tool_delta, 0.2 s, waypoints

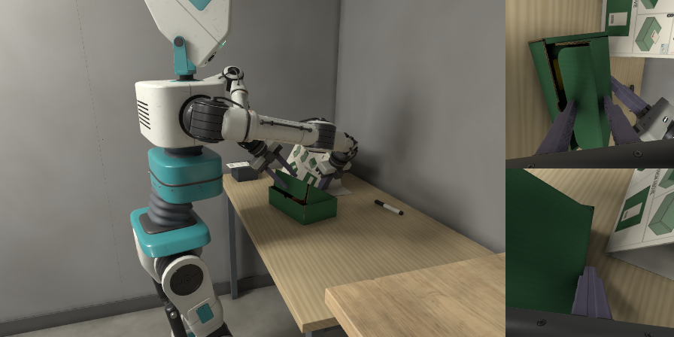R 263 496 1279, -26 85 46, 87 0 49, 0. L 133 427 1227, 65 74 17, 65 -66 38, 47. Base. Camera 1342, -1 29 96, 100 2 0

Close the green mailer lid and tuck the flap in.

R500500501499500501500 L502493506500500500497 B500500501
